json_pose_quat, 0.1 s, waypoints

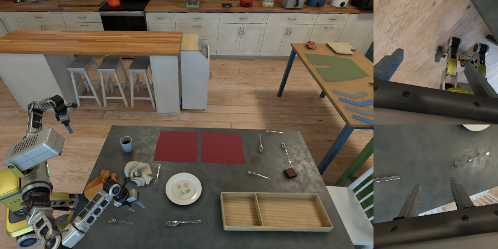R 475 -435 156, 37 -19 -91, 85 -34 41, 50. L 271 300 214, 0 0 -100, 0 -100 0, 110. Base. Camera 436 -1020 1210, 36 64 -68, 87 -49 -1
{"right": {"position": [0.475, -0.435, 0.156], "rotation": [0.184, 0.812, 0.545, 0.103], "gripper": 0.050}, "left": {"position": [0.271, 0.300, 0.214], "rotation": [0.000, 1.000, 0.000, 0.000], "gripper": 0.110}, "base": [0.000, 0.000, 0.000]}

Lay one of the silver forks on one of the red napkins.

{"right": {"position": [0.492, -0.446, 0.149], "rotation": [0.190, 0.848, 0.479, 0.125]}}
